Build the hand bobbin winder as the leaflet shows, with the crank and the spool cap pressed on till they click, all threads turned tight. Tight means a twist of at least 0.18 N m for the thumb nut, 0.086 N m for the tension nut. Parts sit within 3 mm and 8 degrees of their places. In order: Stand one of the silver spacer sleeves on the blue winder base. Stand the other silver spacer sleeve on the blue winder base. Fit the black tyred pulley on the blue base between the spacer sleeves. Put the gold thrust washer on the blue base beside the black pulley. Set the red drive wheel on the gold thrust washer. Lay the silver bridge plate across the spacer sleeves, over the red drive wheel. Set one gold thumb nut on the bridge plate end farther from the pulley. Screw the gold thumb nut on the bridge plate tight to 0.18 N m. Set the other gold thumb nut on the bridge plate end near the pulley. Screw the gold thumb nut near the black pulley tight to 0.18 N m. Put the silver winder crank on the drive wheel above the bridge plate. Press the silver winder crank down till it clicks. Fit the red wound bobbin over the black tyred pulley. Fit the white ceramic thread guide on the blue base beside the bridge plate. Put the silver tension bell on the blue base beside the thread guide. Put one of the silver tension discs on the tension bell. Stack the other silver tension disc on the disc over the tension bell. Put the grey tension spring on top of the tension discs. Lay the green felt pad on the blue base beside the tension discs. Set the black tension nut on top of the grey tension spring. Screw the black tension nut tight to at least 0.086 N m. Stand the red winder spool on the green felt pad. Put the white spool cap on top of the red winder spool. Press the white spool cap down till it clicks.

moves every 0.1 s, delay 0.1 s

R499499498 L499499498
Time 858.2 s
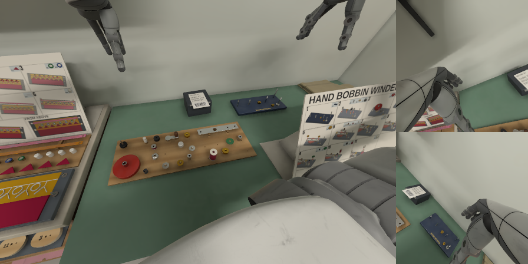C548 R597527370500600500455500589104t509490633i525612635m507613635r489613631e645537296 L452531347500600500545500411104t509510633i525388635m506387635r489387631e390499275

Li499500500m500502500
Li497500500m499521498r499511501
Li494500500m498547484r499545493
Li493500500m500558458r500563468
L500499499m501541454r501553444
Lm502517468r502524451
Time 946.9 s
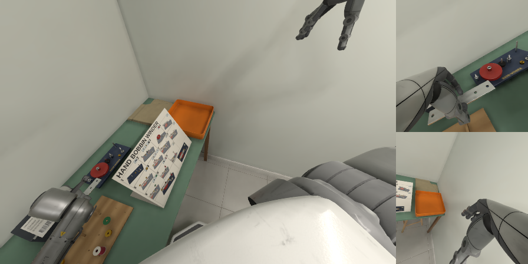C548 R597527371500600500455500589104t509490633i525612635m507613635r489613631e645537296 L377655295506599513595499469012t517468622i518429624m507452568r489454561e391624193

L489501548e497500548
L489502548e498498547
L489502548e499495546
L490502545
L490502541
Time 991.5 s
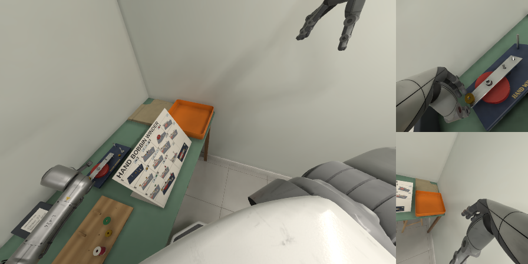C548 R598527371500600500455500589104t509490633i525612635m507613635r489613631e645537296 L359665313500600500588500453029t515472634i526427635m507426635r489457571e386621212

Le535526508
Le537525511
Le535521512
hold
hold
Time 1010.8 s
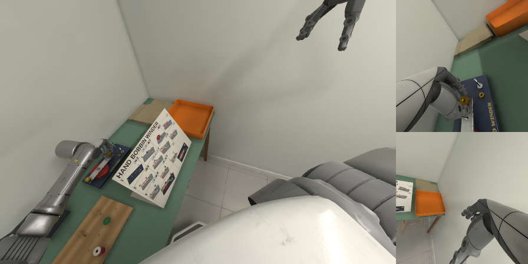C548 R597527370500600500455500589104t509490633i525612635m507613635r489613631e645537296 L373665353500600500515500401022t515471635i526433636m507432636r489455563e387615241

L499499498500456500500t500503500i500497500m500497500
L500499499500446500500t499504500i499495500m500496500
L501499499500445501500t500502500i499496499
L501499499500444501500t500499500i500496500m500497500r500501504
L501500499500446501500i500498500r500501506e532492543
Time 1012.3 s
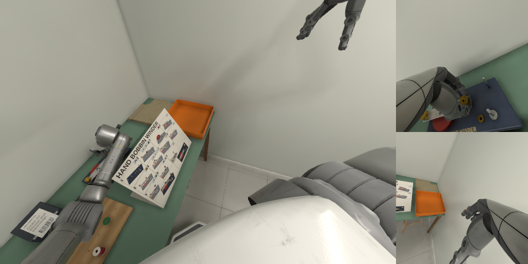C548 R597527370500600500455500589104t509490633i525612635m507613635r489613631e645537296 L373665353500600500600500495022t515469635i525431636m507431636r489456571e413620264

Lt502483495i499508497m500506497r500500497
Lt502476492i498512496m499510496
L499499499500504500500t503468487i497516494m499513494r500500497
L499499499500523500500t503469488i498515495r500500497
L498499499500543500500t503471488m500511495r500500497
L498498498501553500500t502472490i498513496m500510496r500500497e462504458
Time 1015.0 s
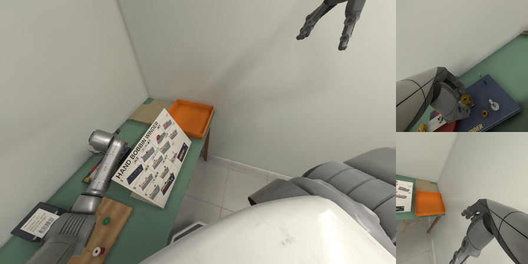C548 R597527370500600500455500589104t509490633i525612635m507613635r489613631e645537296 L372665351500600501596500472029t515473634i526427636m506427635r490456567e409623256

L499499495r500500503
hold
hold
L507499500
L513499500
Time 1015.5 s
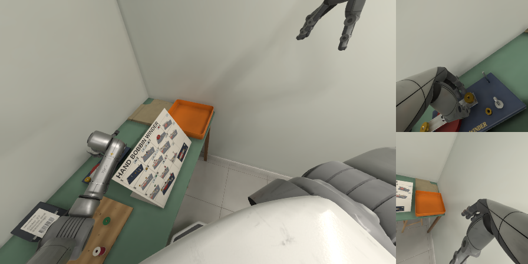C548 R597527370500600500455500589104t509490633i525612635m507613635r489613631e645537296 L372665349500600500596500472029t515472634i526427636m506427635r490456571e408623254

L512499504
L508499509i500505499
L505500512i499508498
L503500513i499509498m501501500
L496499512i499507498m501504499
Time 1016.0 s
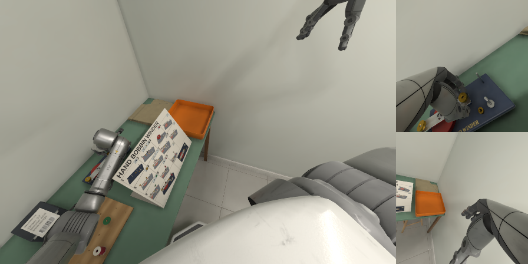C548 R598527370500600500455500589104t509490633i525612635m507613635r489613631e645537296 L376665354500600500596500472032t515472634i526425635m506423636r490456571e411623258

L489499508i500502500m501506498
L485498502i500498501m501505498
L485499495m500501500
L489499490m500499501
L492500485
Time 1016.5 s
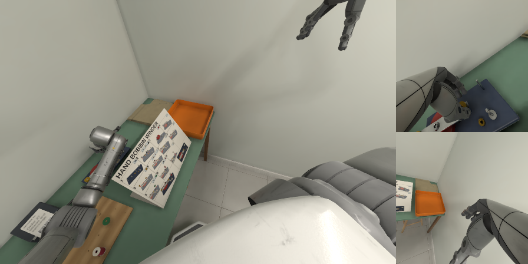C548 R597527370500600500455500589104t509490633i525612635m507613635r489613631e645537296 L370664356500600500596500472033t514477635i525427635m507428635r490456571e409620260

L495500484t501492499
L499500485t502490499
L507500489t502490498
L514499493
L515499499t500501500
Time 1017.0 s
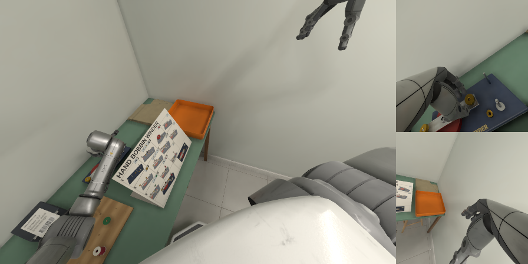C548 R597527370500600500455500589104t509490633i525612635m507613635r489613631e645537296 L372665350500600501596500472026t515469634i525427635m507427636r490456571e409623255

L512500505
L509500510t499503501
L506500512i500507499
L501499512t500501500i500508498m500501499e499491513
L496499512i500507499m500504499
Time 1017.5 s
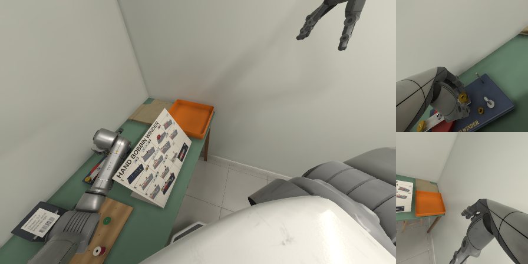C548 R598527370500600500455500589104t509490633i525612635m507613635r489613631e645537296 L376665354500600500596500472031t515471634i526425636m507422637r490456571e412623258

L489499508i500501500m500506498
L485499503i500498500
L486499495i500498500m500501500
L490499489m500499500
L491500485
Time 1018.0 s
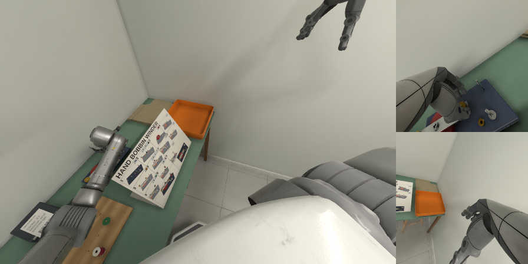C548 R597527370500600500455500589104t509490633i525612635m507613635r489613631e645537296 L370665356500600500596500472032t514476635i526427635m507428635r490456571e409620261

L493500484t501493499m500499500
L500500485t502490499
L508500488t502489499
L514499493
L516499498t500501500
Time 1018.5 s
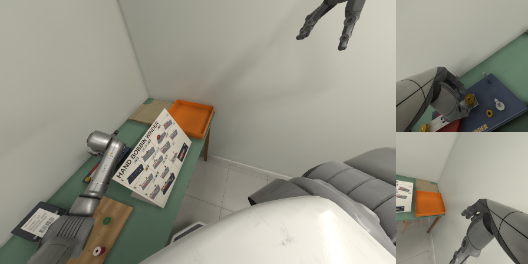C548 R597527370500600500455500589104t509490633i525612635m507613635r489613631e645537296 L372665350500600501596500472026t515469634i526427635m507427635r490456571e409623255

L513499505
L508500510
L505500512i500508499
L503500512i499508499
L497499512i499507499
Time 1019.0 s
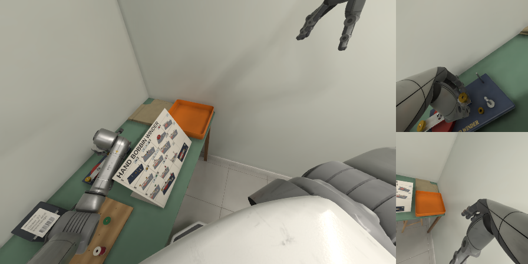C548 R598527370500600500455500589104t509490633i525612635m507613635r489613631e645537296 L376665354500600500596500472030t515471634i526427635m506422636r490456571e412622259

L489499509i499502500m501506499
L485499502i500499500
L485499495i500497500m500501500
L489499490e491500493
L492500485m500499500
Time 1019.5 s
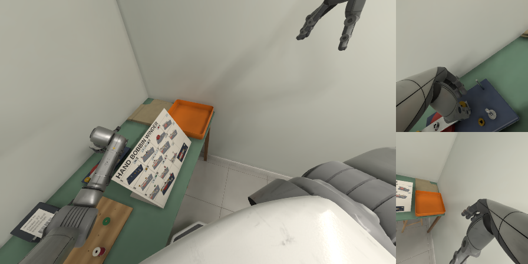C548 R597527370500600500455500589104t509490633i525612635m507613635r489613631e645537296 L370665356500600500596500472033t514476635i525427635m507428635r490456571e409620261

L495500483t501493499m500499500
L499500485t502491499
L507500489t502491499
L514499493
L515499499t500501500
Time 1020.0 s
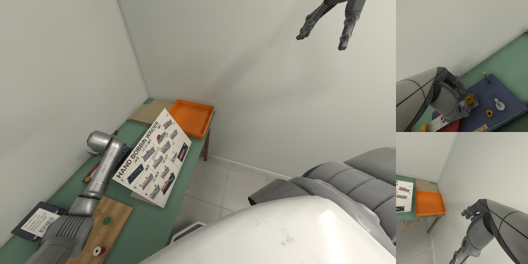C548 R597527370500600500455500589104t509490633i525612635m507613635r489613631e645537296 L372665350500600501596500472027t515470634i525427635m507427635r490456571e408623255

L512499505
L509499510
L506500512i500507499
L501500512i500509499
L496499512i500508499m500504499
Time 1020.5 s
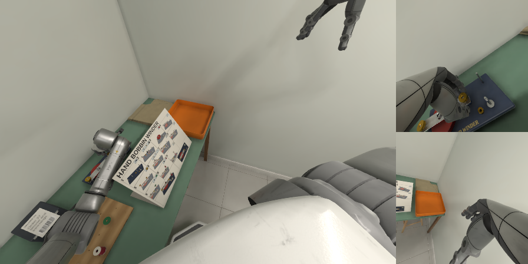C548 R598527370500600500455500589104t509490633i525612635m507613635r489613631e645537296 L375665354500600500596500472031t515471634i525427635m507422636r490456571e411622259

L489499508i500502500m500506499
L484499503i500498500
L486499495m500501500
L490499489m500499500
L492500485
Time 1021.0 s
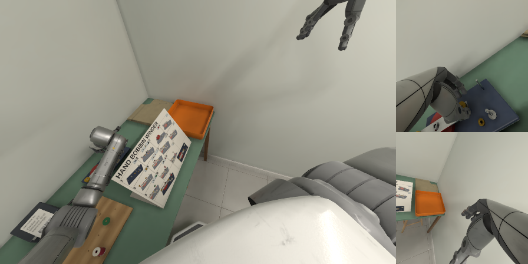C548 R597527370500600500455500589104t509490633i525612635m507613635r489613631e645537296 L370665356500600500596500472033t514477635i526427635m507428635r490456571e409620261

L493500484t501492499
L500500486t502490499
L507500488t502490499
L507499493t501493499
Lt500501500
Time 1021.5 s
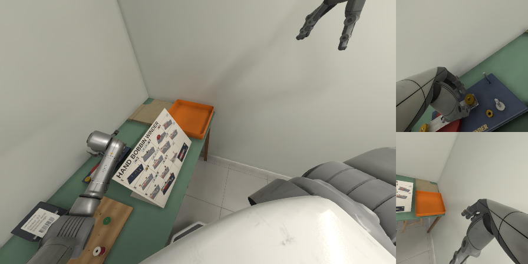C548 R597527370500600500455500589104t509490633i525612635m507613635r489613631e645537296 L371665350500600501596500472026t515469634i526427635m507427635r490456571e409623255

hold
hold
L507500499
L513500500t500501500e504500502
L512499505e503498507
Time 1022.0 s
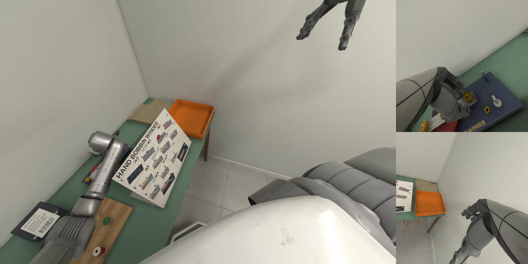C548 R597527370500600500455500589104t509490633i525612635m507613635r489613631e645537296 L374665350500600500596500472030t515471634i526423636m507427635r490456571e410624254

L508499510
L506500513i500508499
L503499513i500509499
L496499511i499507499
L489499508i500501500m501506499
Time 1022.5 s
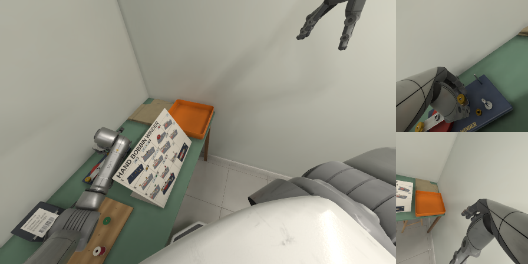C548 R598527370500600500455500589104t509490633i525612635m507613635r489613631e645537296 L375665356500600500596500472029t515472634i526429635m506424636r490456571e411621260

L485498502i500498501m501505499
L485499496m500501500
L489499490i500498500
L492500485m500499500
L495500483t501493500m500499500
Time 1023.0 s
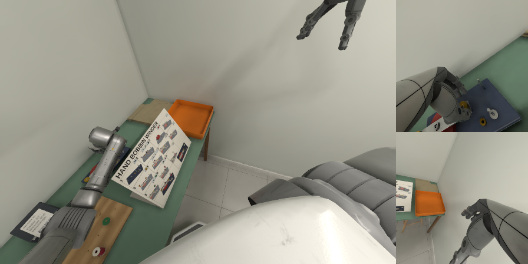C548 R597527370500600500455500589104t509490633i525612635m507613635r489613631e645537296 L370664355500600500596500472035t514479635i526427635m507428635r490456571e408620260

L499500485t502491499
L507500489t502491499
L514500493
L515499499t500501500
L512499505
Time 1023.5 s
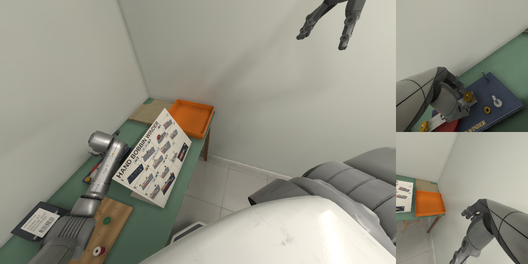C548 R597527370500600500455500589104t509490633i525612635m507613635r489613631e645537296 L373665349500600500596500472027t515469634i526425635m507427635r490456571e410624254

L509499510
L506500512i500507499
L501499512i499509499
L496499512i499507499m500505499
L489499508i500501500m500506499
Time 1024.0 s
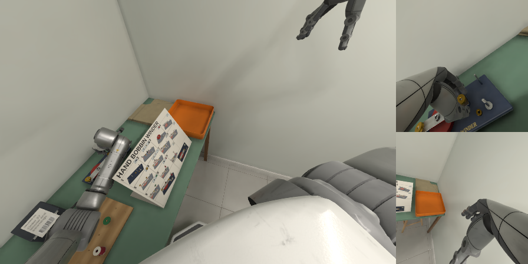C548 R598527370500600500455500589104t509490633i525612635m507613635r489613631e645537296 L375665355500600500596500472030t515471634i525428635m507423636r490456571e412622259

L484499503i500498500m500505499
L485499495m500501500
L490499489m500499500e492500492
L492500485
L493500483t501493499
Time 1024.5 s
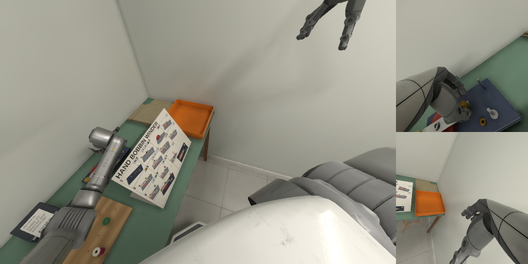C548 R597527370500600500455500589104t509490633i525612635m507613635r489613631e645537296 L370665355500600500596500472035t514479635i525427635m507428635r490456571e408620260

L500500485t502490499
L508500489t502489499
L515499494t501494499
L517499498t500501500
L512499504
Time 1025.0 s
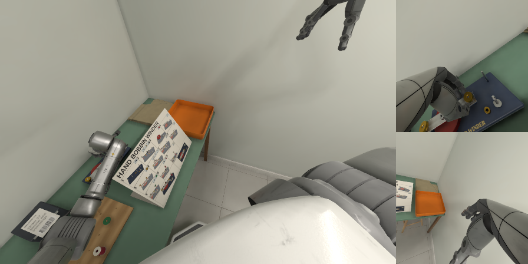C548 R598527370500600500455500589104t509490633i525612635m507613635r489613631e645537296 L374665350500600500596500472027t515469634i525423636m507427635r490456571e410624254

L508500510
L505500512i500508499
L503500512t500501500i500509499
L496500512i500508499
L489499509i500502500m501506499
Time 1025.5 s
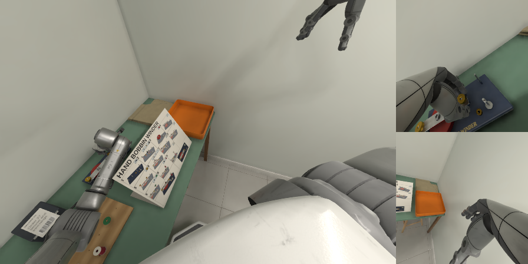C548 R598527370500600500455500589104t509490633i525612635m507613635r489613631e645537296 L375665356500600500596500472029t515471634i526429635m506424636r490456571e411621260

L485498503i500498500m501505499
L485499496m500501499
L489500489m500499500
L492500484
L495500483t501493499
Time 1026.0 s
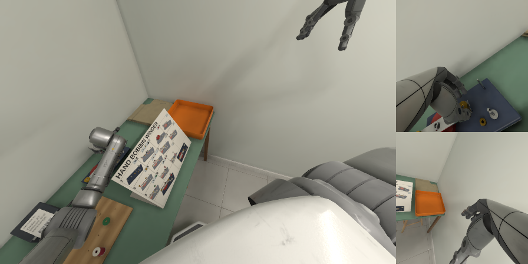C548 R597527370500600500455500589104t509490633i525612635m507613635r489613631e645537296 L370665354500600500596500472035t514479635i526427635m507428635r490456571e409620260

L499500486t502491499
L507500489t502490499
L514499494t501495500e503505495
L515499499t500501500
L512499504
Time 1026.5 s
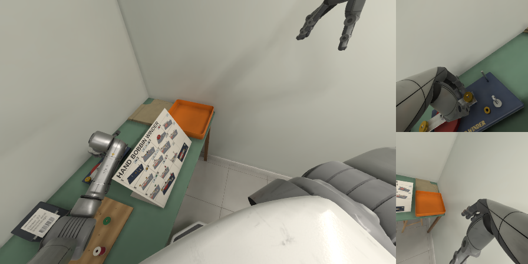C548 R598527370500600500455500589104t509490633i525612635m507613635r489613631e645537296 L374665350500600500596500472027t515469634i526424636m507427635r490456571e410624254

L509499510
L506500512i499507499
L501500512i499508499
L496500512i499507499
L489499508i500501500m500506499
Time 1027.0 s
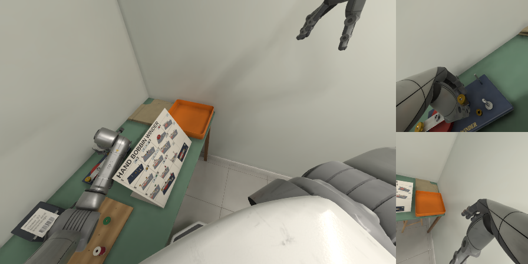C548 R598527370500600500455500589104t509490633i525612635m507613635r489613631e645537296 L375665356500600500596500472028t515471634i525429635m507425636r490456571e411621260

L484498503i500498500m500504499
L486499495m500501500
L491499489m500499500
L492500485
L493500484t501493500
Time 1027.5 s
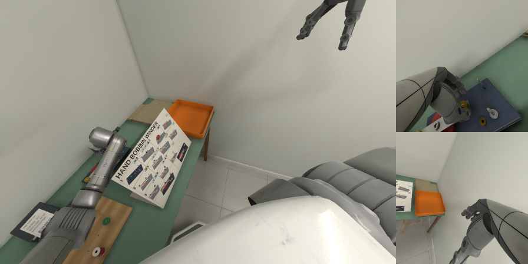C548 R597527370500600500455500589104t509490633i525612635m507613635r489613631e645537296 L370665355500600500596500472035t514478635i525427635m507428635r490456571e409620260

L499500485t502491499
L507500488t502490499
L507500493
Lt500500501
Lt500502500
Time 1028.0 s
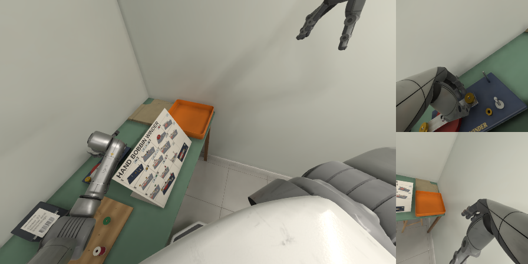C548 R597527370500600500455500589104t509490633i525612635m507613635r489613631e645537296 L371665349500600501596500472026t515469634i525427635m507427635r490456571e409624254

L500499499t500503500
L501499499
L507499499
L512499500
L511500504
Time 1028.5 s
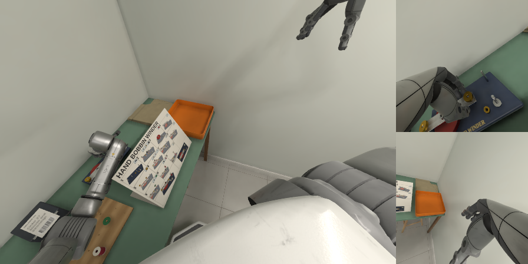C548 R597527370500600500455500589104t509490633i525612635m507613635r489613631e645537296 L374665350500600500596500472031t515472634i525423636m507427635r490456571e410624254

L508500509
L506500512i500508499
L504499513i500509499e500491513
L497499512i500508499
L490499509i500503499m501507498
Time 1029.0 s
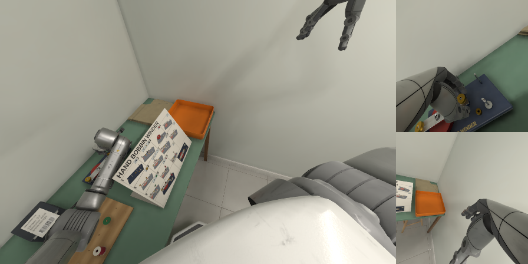C548 R598527370500600500455500589104t509490633i525612635m507613635r489613631e645537296 L376665355500600500596500472031t515472634i525428635m507422636r490456571e412622259

L485499503i500499500
L485499497i500497501m500501500
L488499491
L492499486m500499501
L494500483t501494500
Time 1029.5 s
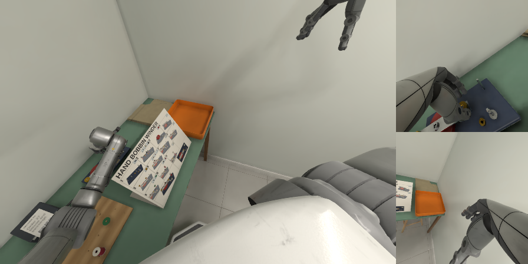C548 R597527370500600500455500589104t509490633i525612635m507613635r489613631e645537296 L370665355500600500596500472035t514479635i526427636m507427635r490456571e408620260

L497500485t502491499
L505500488t502490499
L512499492t501492499
L515499497t500499500
L513499502t500502501
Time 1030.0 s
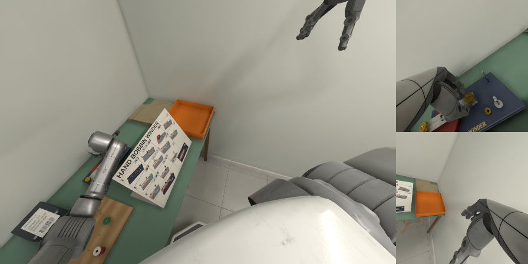C548 R597527370500600500455500589104t509490633i525612635m507613635r489613631e645537296 L373665350500600501596500472026t515469634i526425636m507427636r490456571e410624254

L510500508t499503500
L507500512i500506499
L503500512i500508498
L500499512i499508498m500503499
L493499510i500503499m500505498
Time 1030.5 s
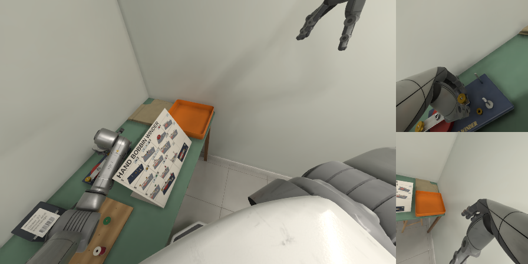C548 R598527370500600500455500589104t509490633i525612635m507613635r489613631e645537296 L376665355500600500596500472030t515472634i526427635m507422637r490456571e412622259

L486499505i500499500m500506498
L484499498i500498501m500503499
L488499492m500500501
L491499488
L492500485
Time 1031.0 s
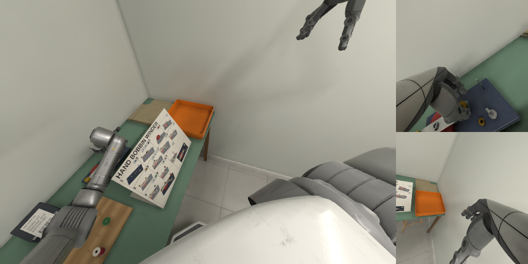C548 R597527370500600500455500589104t509490633i525612635m507613635r489613631e645537296 L370665355500600500596500472034t514478635i525427636m507428635r490456571e409620260

L496500484t501492500m500499500e494505488
L502500486t502490499
L510500491t502491499
L516499495t500498500
L515499501t500502500
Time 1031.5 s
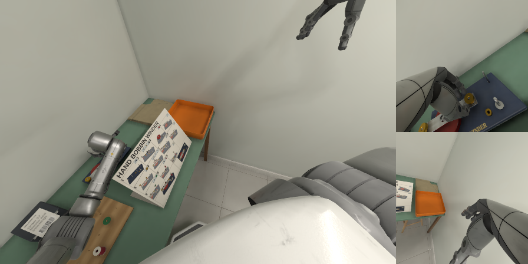C548 R597527370500600500455500589104t509490633i525612635m507613635r489613631e645537296 L372665350500600501596500472026t515469634i525427636m507426636r490456571e409623255

L510500506
L507500511i500505499
L505500512i500508498
L501499512i500508498m500502499
L495499511i499506498m500505498
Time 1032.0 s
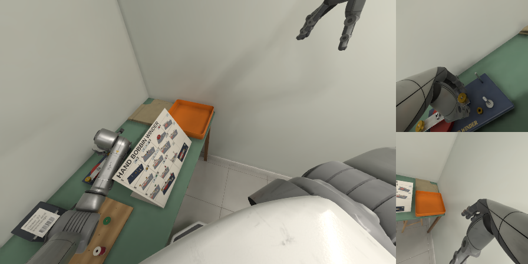C548 R598527370500600500455500589104t509490633i525612635m507613635r489613631e645537296 L376665355500600500596500472030t515471634i526428635m507422637r490456571e412622259

L488499507i500501500m500506498
L484499502i500498501m500504499
L486499494m500501500
L491499489m500499501
L492500485
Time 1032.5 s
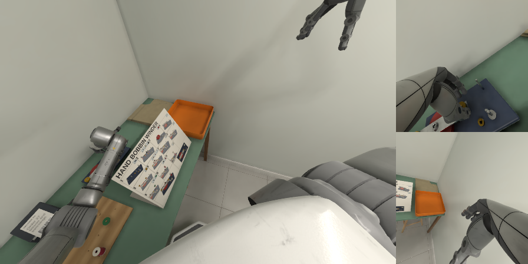C548 R597527370500600500455500589104t509490633i525612635m507613635r489613631e645537296 L370665355500600500596500472034t514478635i526427635m507428635r490456571e409620259

L493500484t501493499
L499500485t502490499
L507500488t502490499
L508499494t501493499
Lt500501500
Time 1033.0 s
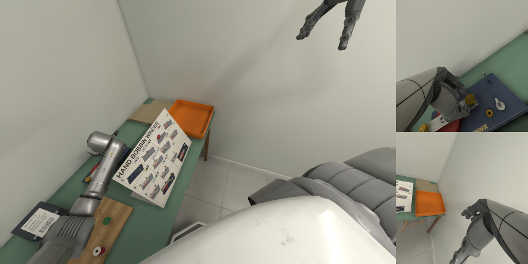C548 R597527370500600500455500589104t509490633i525612635m507613635r489613631e645537296 L371665350500600501596500472026t515470634i526427635m507427636r490456571e409623255

hold
hold
L506500498t500502500
L512500499e503501501
L512499504
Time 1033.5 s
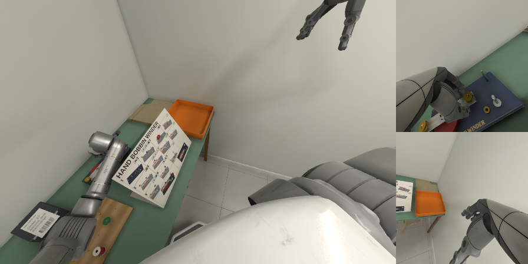C548 R597527370500600500455500589104t509490633i525612635m507613635r489613631e645537296 L373666349500600500596500472029t515472634i526425636m507427636r490456571e410624254

L508499510
L506500512i500508499
L504500512i499509498
L497499512i499507499m501504499
L490499509m501506498
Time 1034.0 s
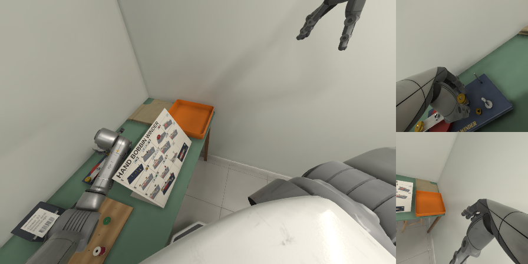C548 R598527370500600500455500589104t509490633i525612635m507613635r489613631e645537296 L376666355500600500596500472031t515472634i526428635m506422637r490456571e411622259

L486498504i500499500m501506498
L485499497i500497500m500501499
L488499491m500499500
L491499486
L494500483t501494500
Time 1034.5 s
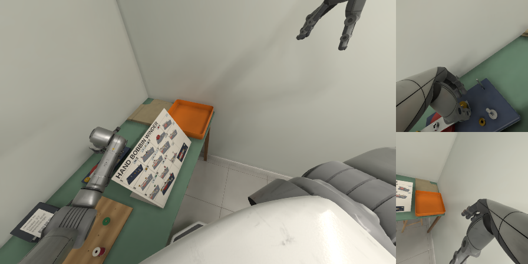C548 R597527370500600500455500589104t509490633i525612635m507613635r489613631e645537296 L370665355500600500596500472035t514478635i525427635m507427635r490456571e409620260

L497500484t502491499
L505500488t502490499
L512500492t501492499
L515500497t500499500
L513499502t500502500
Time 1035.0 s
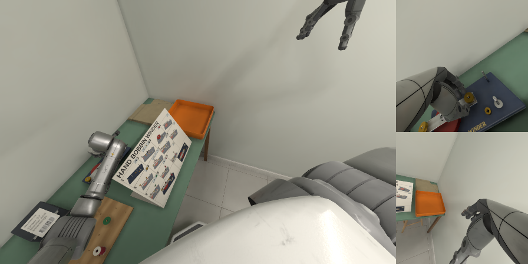C548 R597527370500600500455500589104t509490633i525612635m507613635r489613631e645537296 L373666350500600501596500472026t515469634i525427635m507427635r490456571e410624254

L510499508t499503500
L507499512i500506499
L503499513i500509499
L500499513i500509499
L493499510m500505499
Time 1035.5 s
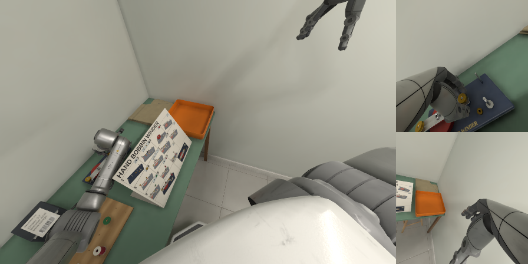C548 R598527370500600500455500589104t509490633i525612635m507613635r489613631e645537296 L376665355500600500596500472030t515471634i525427635m507423636r490456571e412623259

L486499505i500499500
L485498499e490494501
L488499492m500500501
L491499488t500499500m500499500
L492500484
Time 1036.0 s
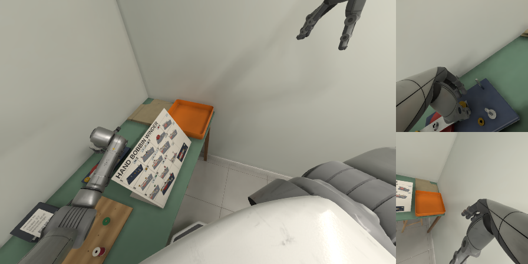C548 R597527370500600500455500589104t509490633i525612635m507613635r489613631e645537296 L370665356500600501596500472033t514476634i525427635m507427635r490456571e409620260

L495500482t501493500
L501499485t502491499
L510500490t501492499
L516500496t500498499
L514500501t500501500
